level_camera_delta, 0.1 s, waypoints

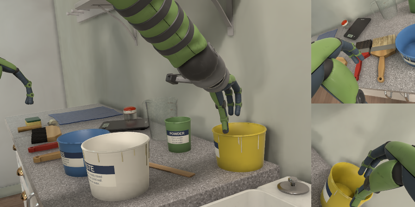R 170 189 793, 23 91 35, 50 -42 76, 53, tips 15 7 146, 23 75 144, 6 75 144. L -438 126 924, 0 100 0, -55 0 -84, 118, tips 15 27 141, 23 -110 144, 6 -110 144. Camera 331, -1 17 99, 100 8 0

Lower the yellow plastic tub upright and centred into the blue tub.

R498498500500500500501t500500500i500500500m500500500 L498500500500500500500
